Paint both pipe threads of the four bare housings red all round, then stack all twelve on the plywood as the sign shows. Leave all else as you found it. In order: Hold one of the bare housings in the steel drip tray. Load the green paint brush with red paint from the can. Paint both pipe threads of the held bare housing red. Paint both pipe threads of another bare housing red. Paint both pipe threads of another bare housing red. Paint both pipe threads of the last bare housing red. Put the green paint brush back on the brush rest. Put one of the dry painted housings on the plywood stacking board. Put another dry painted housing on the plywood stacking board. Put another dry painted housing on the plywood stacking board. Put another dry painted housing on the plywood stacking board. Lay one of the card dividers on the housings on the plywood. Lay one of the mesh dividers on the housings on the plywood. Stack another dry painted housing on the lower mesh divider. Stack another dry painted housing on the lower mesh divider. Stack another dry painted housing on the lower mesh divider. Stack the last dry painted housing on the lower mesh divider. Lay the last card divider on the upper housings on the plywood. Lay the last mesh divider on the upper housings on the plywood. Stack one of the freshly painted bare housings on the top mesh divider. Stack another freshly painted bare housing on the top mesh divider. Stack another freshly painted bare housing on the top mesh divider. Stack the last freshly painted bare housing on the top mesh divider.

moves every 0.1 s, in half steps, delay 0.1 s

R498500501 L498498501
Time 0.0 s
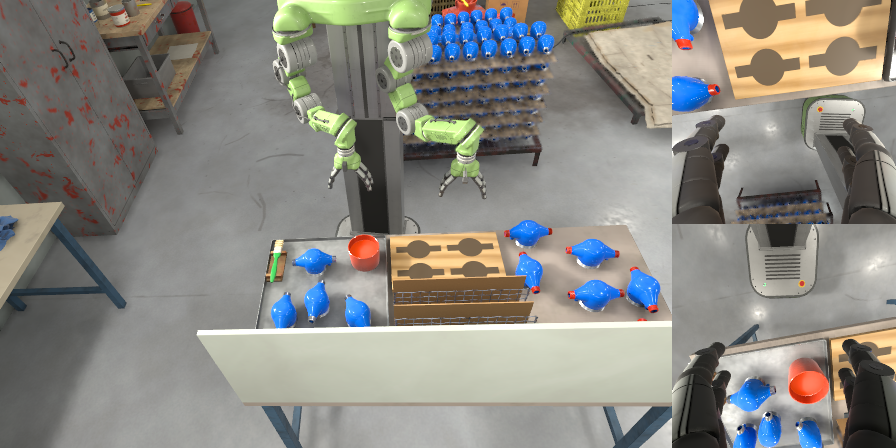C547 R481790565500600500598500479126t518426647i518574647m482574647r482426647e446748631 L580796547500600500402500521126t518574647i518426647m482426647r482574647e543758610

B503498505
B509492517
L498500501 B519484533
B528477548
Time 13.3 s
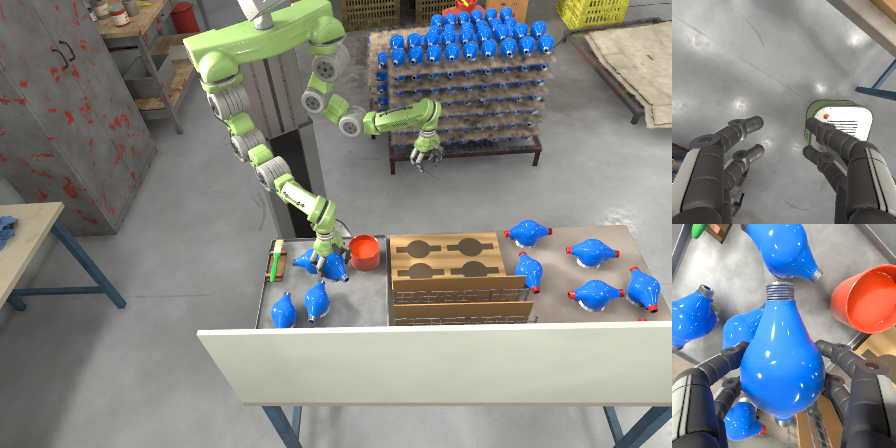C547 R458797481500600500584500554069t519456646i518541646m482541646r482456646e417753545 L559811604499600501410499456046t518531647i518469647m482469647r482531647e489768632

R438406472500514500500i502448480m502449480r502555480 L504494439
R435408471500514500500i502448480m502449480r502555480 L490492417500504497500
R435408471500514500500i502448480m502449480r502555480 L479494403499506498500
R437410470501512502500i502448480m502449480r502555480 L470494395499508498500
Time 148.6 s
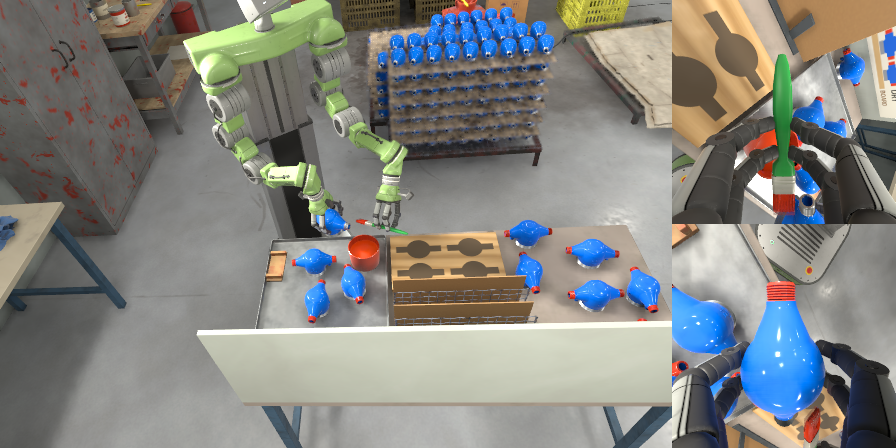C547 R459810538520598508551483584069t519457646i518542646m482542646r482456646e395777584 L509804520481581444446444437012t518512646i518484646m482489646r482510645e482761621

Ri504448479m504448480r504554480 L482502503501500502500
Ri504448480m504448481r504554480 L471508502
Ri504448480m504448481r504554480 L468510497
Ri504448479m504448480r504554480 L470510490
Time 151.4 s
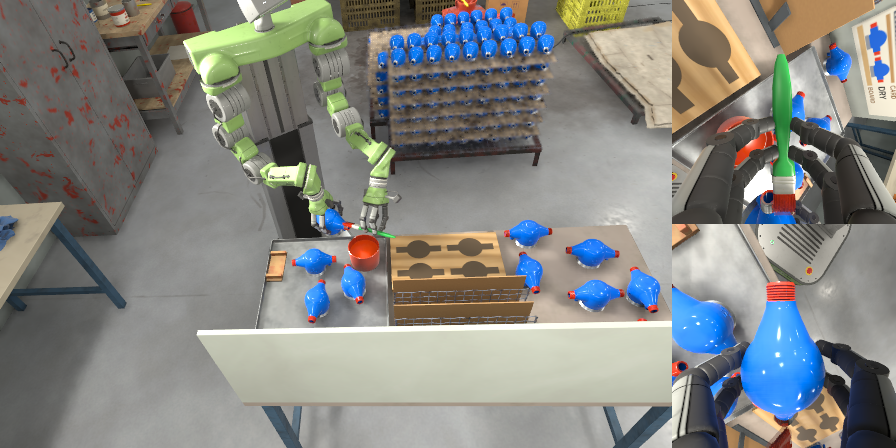C547 R459810538520598508551483584069t519457646i518542646m482542646r482456646e395777584 L498797512480581444447443437012t519512645i518484646m482489646r482510645e481758617

Ri504448480m504448481r504554480 L514514525
Ri504448479m504448480r504554480 L520520530
Ri504448479m504448480r504554480 L521522527
Ri504448479m505448480r504554479 L513518520t500468480m500544466r500458469
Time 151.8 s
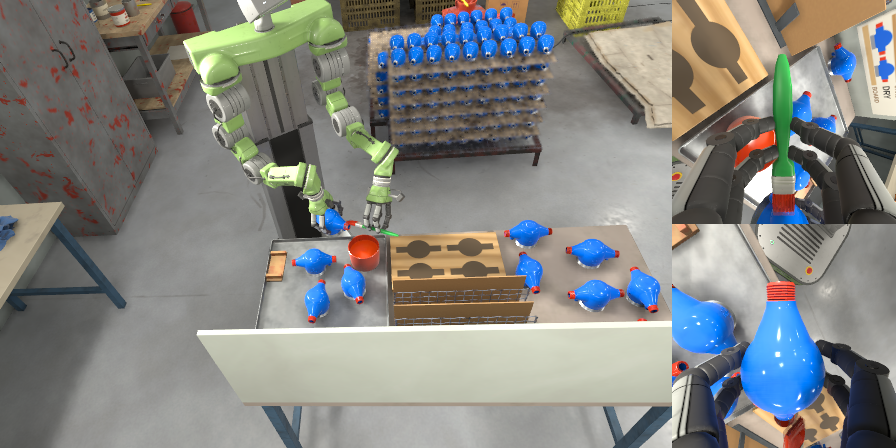C547 R459810538520598508552483584069t519457646i518542646m482542646r482456646e395777584 L502801517480581444446443437012t518512645i518484646m482489646r482510645e481760621

Ri504448480m505448481r504554480 L502516513
Ri505448480m505448481r505554480 L496514508
Ri505448479m505448480r505554479 L494512502
Ri505448479m505448480r505554479 L493514498
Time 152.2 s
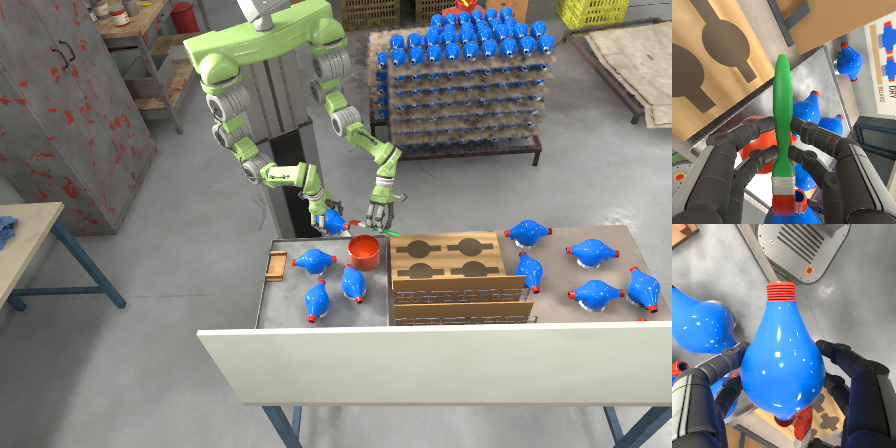C547 R459810538520598508552483584069t519457646i518542646m482542646r482456646e395777584 L503804519480581445446443437012t518512646i518484646m482488646r482510645e481761622

Ri505448479m505448480r505554479 L492516493
Ri505448480m505448481r505555480 L492518489
Ri505448480m505448481r505554480 L496512488
Ri505448480m505448481r505554480 L499506488
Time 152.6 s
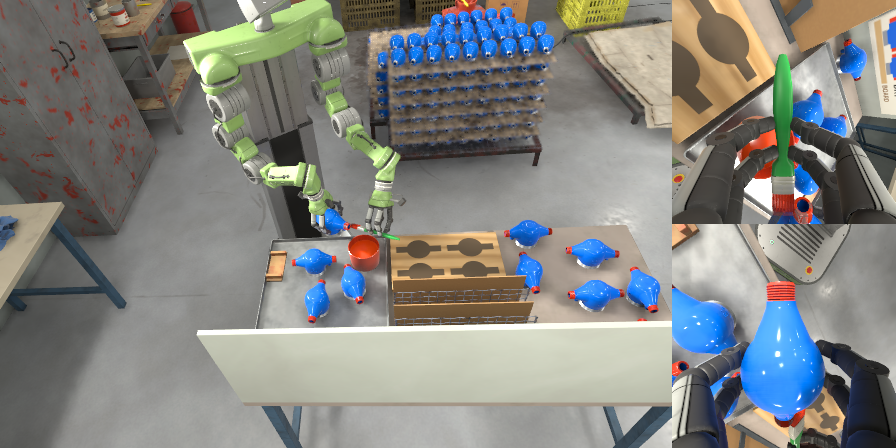C547 R459810538520598508552483584069t519457646i518542646m482542646r482456646e395777584 L501808516480581445446444437012t518512646i518484646m482488646r482510645e481762621

Ri505448479m505448480r505554479 L499502488
Ri505448479m505448480r505555479 L498498487
Ri505448479m505448480r505554480 L493494488
Ri505448480m505448481r505554480 L489490486
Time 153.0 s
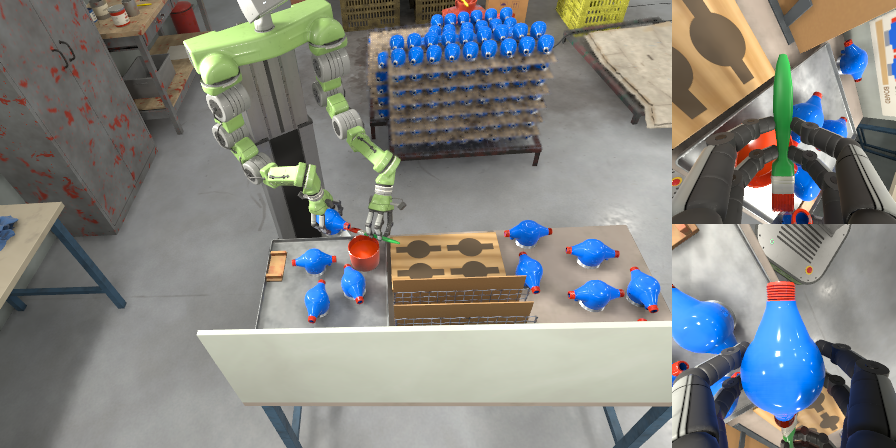C547 R459810538520598508552483584069t519457646i518542646m482542646r482456646e395777584 L501809514480581445446444438012t518512646i518484646m482488646r482510645e482762619

Ri505448480m505448481r505554480 L483482481
Ri505448479m505448480r505554480 L477474477
Ri505448479m505448480r505554480 L479474479
Ri505448479m505448480r505554480 L484478485
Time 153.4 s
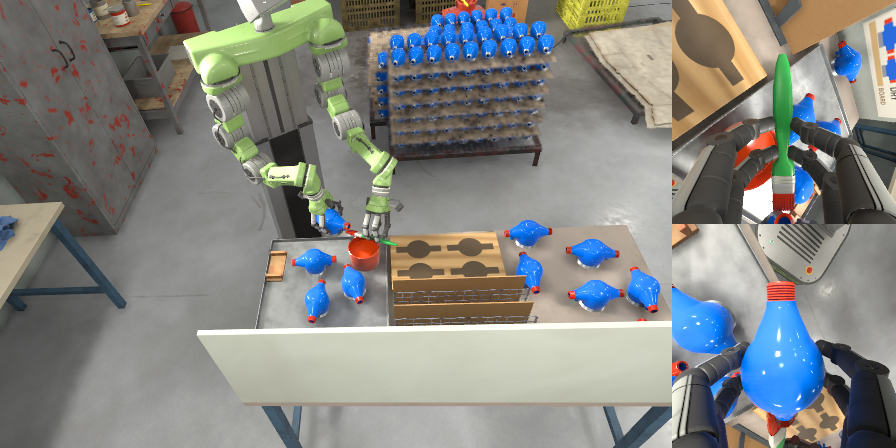C547 R459810538520598508551483584069t519457646i518542646m482542646r482456646e395777584 L497805509480581445446444437012t518512646i518484646m482488646r482510645e482761615

Ri505448480m505448481r505554480 L486482495
Ri505448480m505448481r505554480 L488484504
Ri505448479m505448480r505554480 L492484509
Ri505448479m505447480r505554480 L496482511
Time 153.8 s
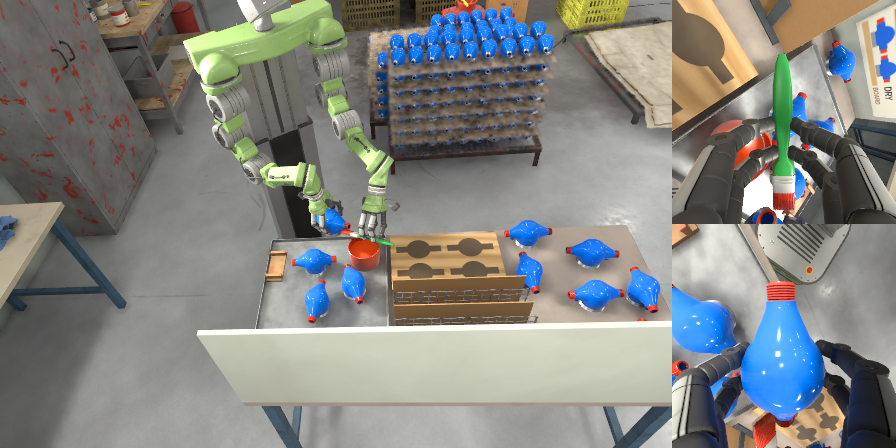C547 R459810539520598508551483584069t519457646i518542646m482542646r482457646e395777584 L495802508480581444446443437012t519512645i518484646m482489646r482511645e481760615

Ri505448479m505447480r505554480 L499480516e501500504
Ri505448479m505448480r505554479 L503480518e501500504
Ri505448479m505448480r505554479 L508484514e502498503
Ri505448479m505448480r505554479 L510488510e504496499
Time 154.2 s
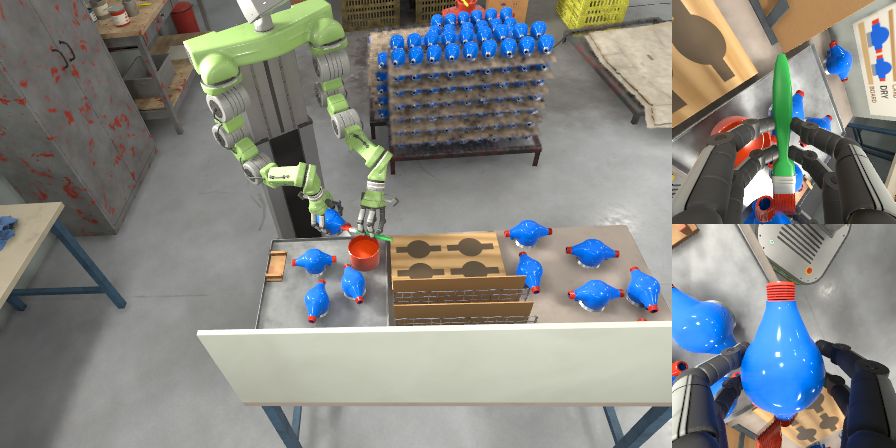C547 R459810539520598508551483584069t519457646i518542646m482542646r482457646e395777584 L496798510480581444446443437012t519512645i518484646m482489646r482511645e481759617

Ri505448479m505448480r505554480 L512494509
Ri505448479m505448480r505554479 L512496509
Ri505448479m505448480r505554479 L510500510
Ri505448479m505448480r505554479 L509504516
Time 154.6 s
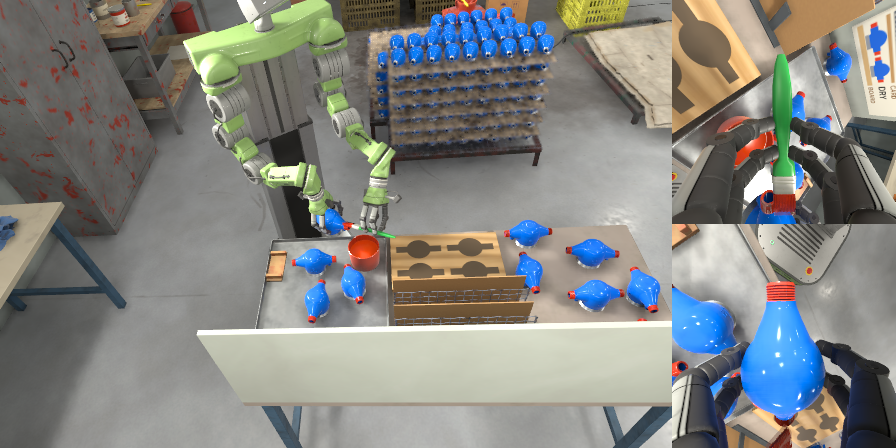C547 R459810538520598508551483584069t519457646i518542646m482542646r482456646e395777584 L498797512480581444447443437012t519512646i518484646m482489646r482511645e481759617

Ri505448479m505448480r505554479 L515514524
Ri505448479m505448480r505554479 L520520530
Ri505448480m505448481r505554480 L519522528
Ri505448480m505448481r505554480 L513520520
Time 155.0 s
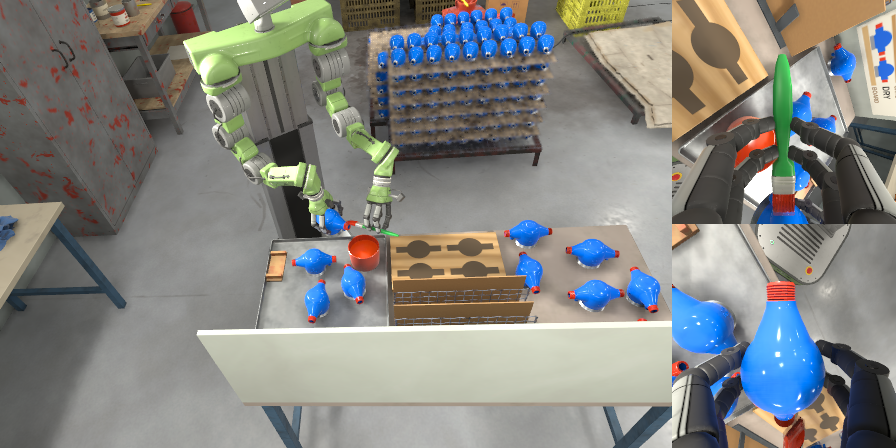C547 R459810538520598508551483584069t519457646i518542646m482542646r482456646e395777584 L502801517480581445446443437012t519512646i518484646m482489646r482510645e481760621

Ri505448479m505448480r505554479 L502516513
Ri505448479m505448480r505554479 L496512508
Ri505448479m505448480r505554479 L494512502
Ri505448479m505448480r505554479 L502510503
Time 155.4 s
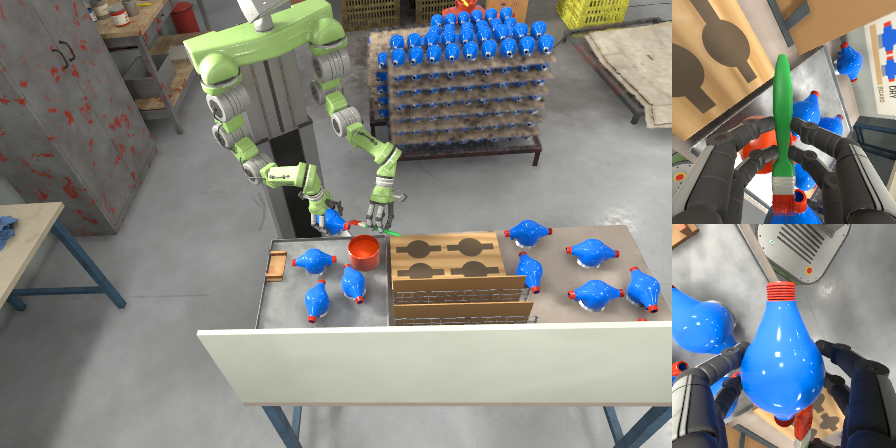C547 R459810538520598508552483584069t519457646i518542646m482541646r482456646e395777584 L503804519480581445446443438012t518512646i518484646m482489646r482510645e481762622

Ri505448479m505448480r505555479 L527500509
Ri505448480m505448481r505554480 L544488512
Ri505448479m505448480r505554479 L533488510
Ri505448479m505448480r505554479 L511496504
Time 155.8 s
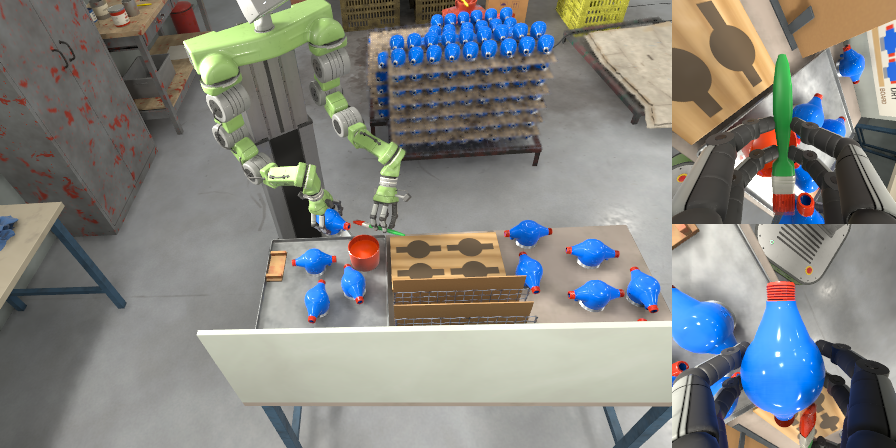C547 R459810538520598508552483584069t519457646i518542646m482542646r482456646e395777584 L509804520480581444446443438012t518512646i518484646m482489646r482510645e483761621

Ri505448479m505448480r505554479
Ri505448480m505448481r505554480
Ri505448480m505448481r505554480
Ri505448479m505448480r505554479
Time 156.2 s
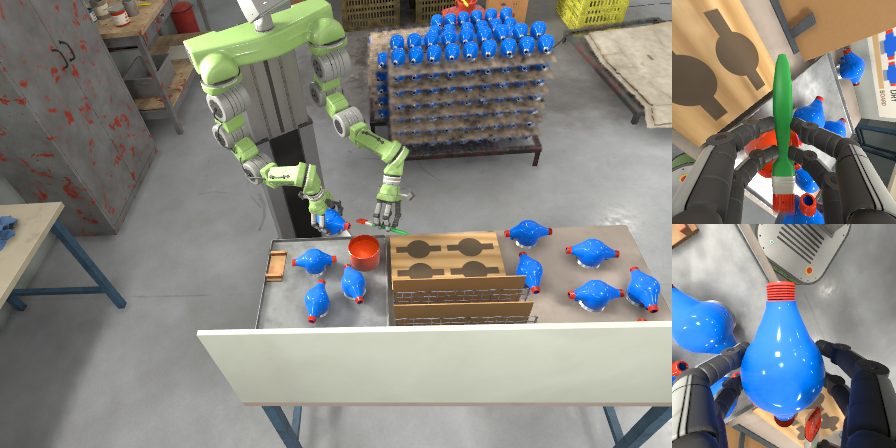C547 R459810538520598508551483584069t519457646i518542646m482542646r482456646e395777584 L509804520480581444446443437012t518512646i518484646m482489646r482510645e483761621

Ri505448479m505448480r505554479
Ri505448479m505448480r505554479
R495494496500504500500i505448479m505448480r505554479 L506496495
R489490486500508500500i505448479m505448480r505554479 L517496482
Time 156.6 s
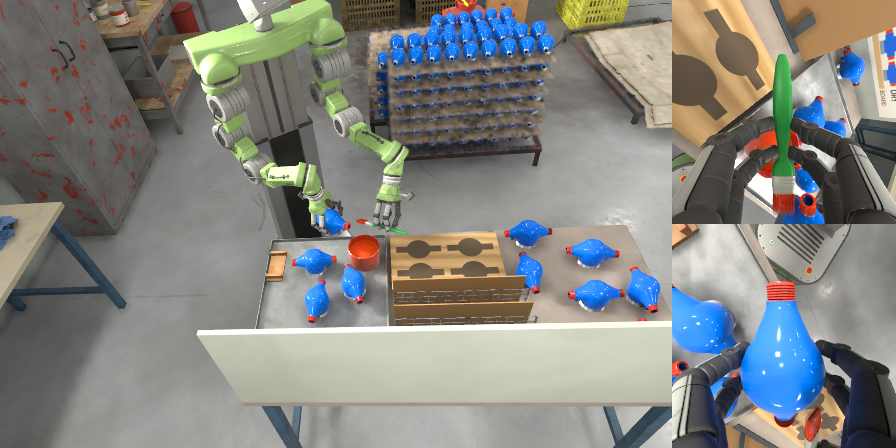C547 R459810538520598508552483584069t519457646i518542646m482542646r482456646e395777584 L509804520480581445446443437012t518512646i518484646m482489646r482510645e483761621

R479488466500516503500i505448479m505448480r505554480 L518496461
R470488447498524504500i505448479m505448480r505554480 L511500442
R461490432498530507500i505448479m505448480r505554479 L503504438500500497500
R452492421498534507500i505448479m505448480r505554479 L497504447
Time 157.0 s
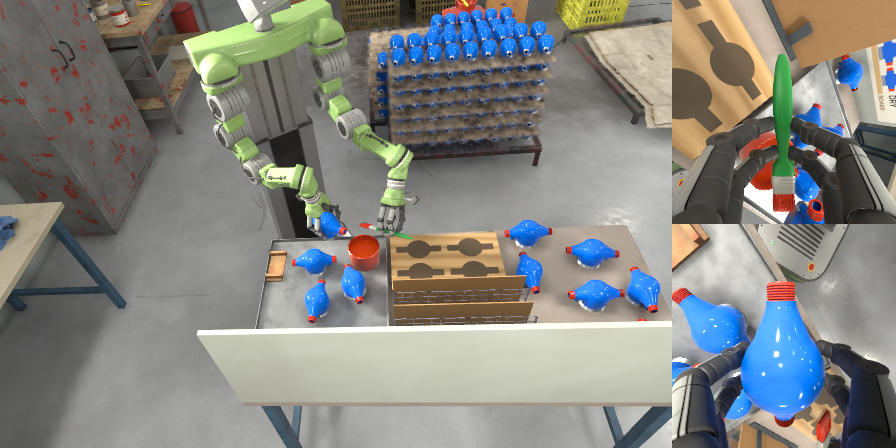C547 R455808530519598505563484576069t519457646i518542646m482542646r482456646e396776580 L512804510479581445446444437012t518512646i518484646m482489646r482510645e488759611

R449494413498534507500i505448479m505448480r505554479 L496500468
R446496413499534508500i505448479m505448480r505554480
R447496414499536508500i505448479m505448480r505554480 L498496501m500545465
R449496413499536508500i505448479m505448480r505554479e508486448
